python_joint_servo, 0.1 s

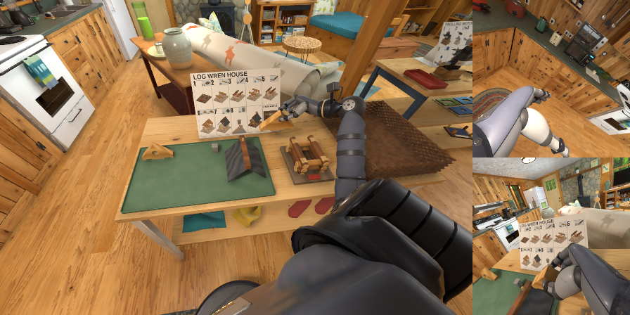R joints 3 35 49 100 75 -80 18, 487 -531 222, 45 68 -58, 87 -47 12, 11, tips 15 28 124, 15 63 125, 7 45 63, -10 43 56, -22 42 51. L joints -37 100 77 129 63 -104 160, 485 384 507, 89 -7 -45, 6 -96 28, 96, tips 15 12 123, 21 -106 124, 4 -106 125, -13 -107 122, -28 -104 102. Torso joints 710. Base. Head -36 48. Camera 134 -76 621, 53 -37 -76, -58 -81 -1
right.servo_j([0.060, 0.609, 0.859, 1.747, 1.312, -1.394, 0.309])
right.gripper.move(0.011)
right.move_thumb(0.015, 0.028, 0.124)
right.move_index(0.015, 0.063, 0.125)
right.move_middle(0.007, 0.045, 0.063)
right.move_ring(-0.010, 0.043, 0.056)
right.move_little(-0.022, 0.042, 0.051)
left.servo_j([-0.647, 1.751, 1.346, 2.258, 1.094, -1.818, 2.784])
left.gripper.move(0.096)
left.move_thumb(0.015, 0.012, 0.123)
left.move_index(0.021, -0.106, 0.124)
left.move_middle(0.004, -0.106, 0.125)
left.move_ring(-0.013, -0.107, 0.122)
left.move_little(-0.028, -0.104, 0.102)
torso.move(0.710)
base.move(0.000, 0.000, 0.000)
head.move(-0.623, 0.839)

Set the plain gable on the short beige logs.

right.servo_j([0.011, 0.631, 0.969, 1.634, 1.391, -1.432, 0.160])
right.gripper.move(0.000)
right.move_thumb(0.017, 0.049, 0.118)
right.move_index(0.018, 0.044, 0.118)
right.move_little(-0.022, 0.042, 0.050)
left.servo_j([-0.647, 1.750, 1.345, 2.259, 1.093, -1.818, 2.784])
